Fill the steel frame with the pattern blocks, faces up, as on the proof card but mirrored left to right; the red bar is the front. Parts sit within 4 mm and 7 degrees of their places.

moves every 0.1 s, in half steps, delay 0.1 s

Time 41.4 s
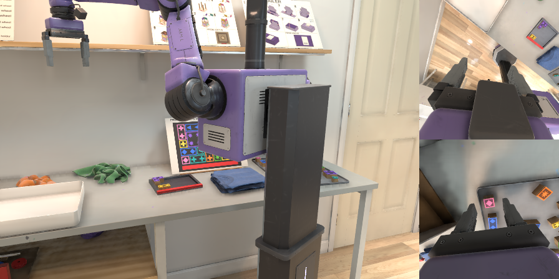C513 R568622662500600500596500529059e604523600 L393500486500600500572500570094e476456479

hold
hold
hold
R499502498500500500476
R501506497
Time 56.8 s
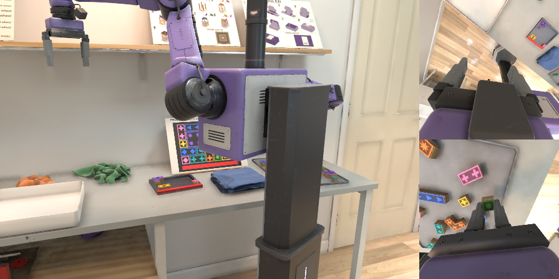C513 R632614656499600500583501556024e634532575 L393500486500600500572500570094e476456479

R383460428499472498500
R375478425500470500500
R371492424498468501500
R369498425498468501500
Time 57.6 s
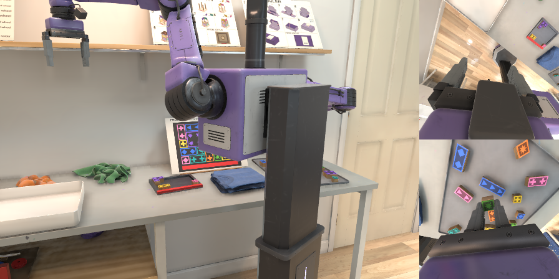C513 R595608635501600501562499579024e639532566 L393500485500600500572500570094e476456479

R369504421496468501500
R369502421498468501500
R369502421498468501500
R370500422498470501500
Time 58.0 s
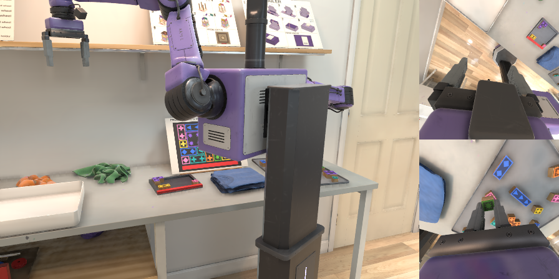C513 R574608624501600501548499588024e636530572 L393500485500600500572500570094e476456479

R370500422498470501500
R372500422498470501500
R372500422499470503500
R372500422499470503500
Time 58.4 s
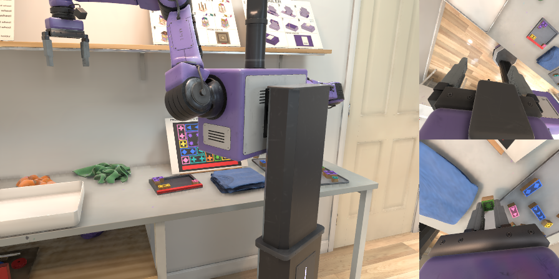C513 R554608612501600501533499594024e626526584 L393500485500600500572500570094e476456479

R373500424499470503500
R372502422498468501500
R370502422498470501500
R370502422498470501500e355472562
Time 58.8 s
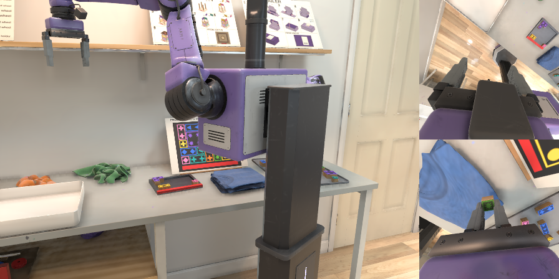C513 R534608601501600501517499598024e608518598 L393500485500600500572500570094e476456479

R370500422498470501500
R370500422498468501500
R369500421498468501500
R369500421499470503500
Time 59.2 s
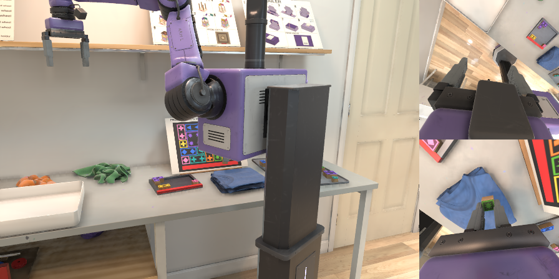C513 R514608590501600501501499600024e585515605 L393500486500600500572500570094e476456479

R369500421499470503500
R368500421499470503500
R370500422498470501500
R370500422498470501500
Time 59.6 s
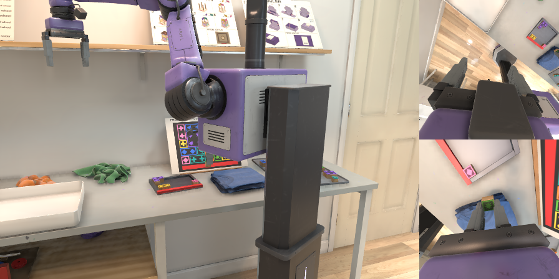C513 R494608579501600501485499599024e561515604 L393500485500600500572500570094e476456479

R374506425498470501500
R379512428499470503500
R392522435499472503500
R406532443499474503500
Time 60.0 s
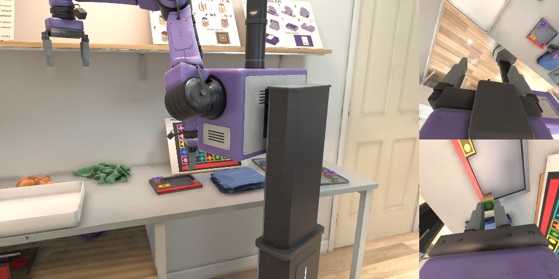C513 R475609568501600501469500595024e542518598 L393500485500600500572500570094e476456479

R427542456499480503500
R444548466499484503500
R463548478
R478542487500494500500
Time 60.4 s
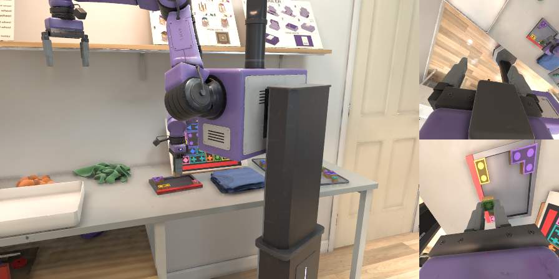C513 R463615561500600500459500591024e531524591 L393500485500600500572500570094e476456479

R489532494
R495520498
R499512498
hold
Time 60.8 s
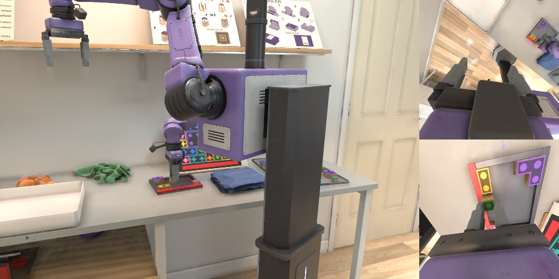C513 R461620560500600500457500591024e529526590 L393500485500600500572500570094e476456479

hold
hold
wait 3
R500502500
R499504503
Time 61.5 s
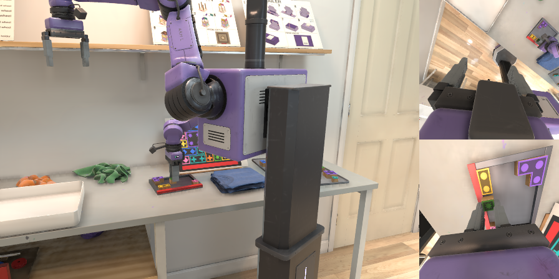C513 R461620560500600500457500591024e529527590 L393500485500600500572500570094e476456479

R499510503
R498516501
R499516498
R497516499
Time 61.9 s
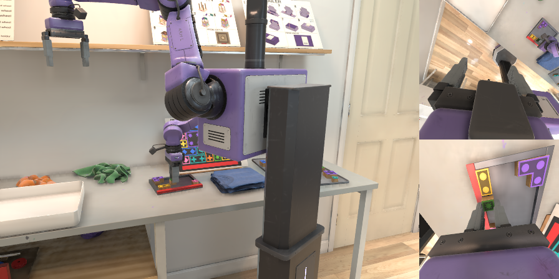C513 R461622560500600500457500590024e529528589 L393500485500600500572500570094e476456479

R497516499
R498518501
R499520498
R501518497
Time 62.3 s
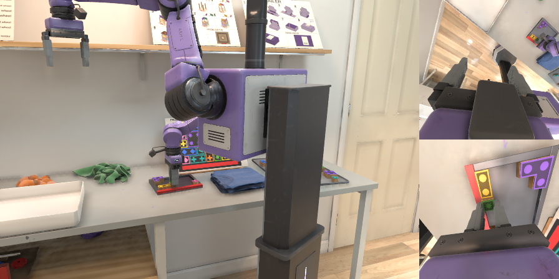C513 R461625560500600500458500591024e528530588 L393500485500600500572500570094e476456479

R501514497
R499510498
hold
R499502498
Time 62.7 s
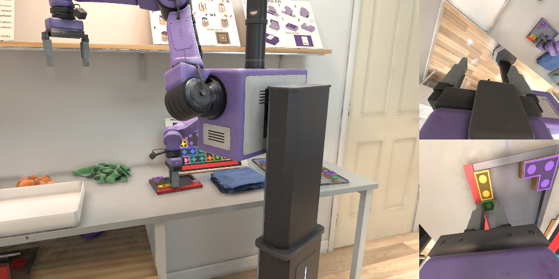C513 R461627560500600500458500591024e528531588 L393500485500600500572500570094e476456479

hold
hold
R499500498498498501510
hold
hold
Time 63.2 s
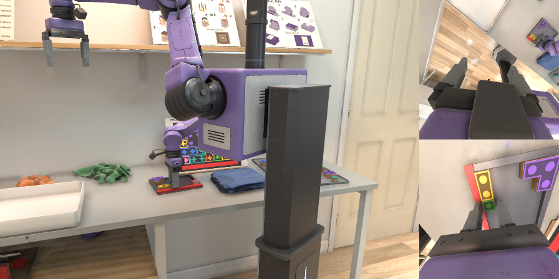C513 R461627560500600500457500590034e528531588 L393500485500600500572500570094e476456479

R500500500500500500500
R501492502
R500478500
R511460506500502500500
R527446515500506500500
